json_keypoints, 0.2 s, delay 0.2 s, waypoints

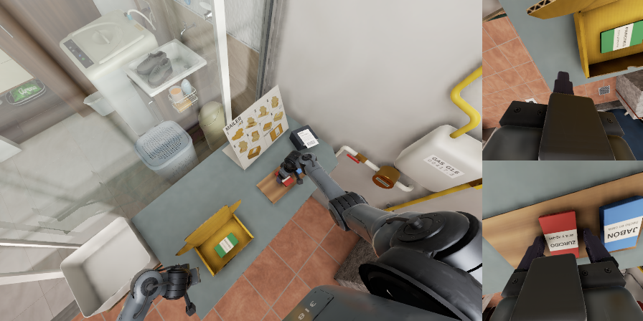R 377 -473 902, 0 0 -100, -2 -100 0, 79. L 270 161 1022, 0 0 -100, -38 -92 0, 0. Base. Camera 210 -38 1894, 36 -27 -89, -61 -79 0
{"right": {"points": [376.8, -473.6, 1022.2, 377.4, -423.6, 902.3, 375.8, -522.7, 902.0]}, "left": {"points": [270.6, 160.8, 1141.9, 266.4, 151.5, 1021.9, 274.1, 170.0, 1021.9]}, "base": [0.0, 0.0, 0.000]}

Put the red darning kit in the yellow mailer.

{"right": {"points": [376.8, -473.2, 1022.1, 377.1, -439.3, 902.2, 376.1, -506.2, 902.0]}, "left": {"points": [270.2, 161.5, 1141.9, 266.5, 151.8, 1021.9, 274.2, 170.3, 1021.9]}, "base": [0.1, -0.1, 0.000]}
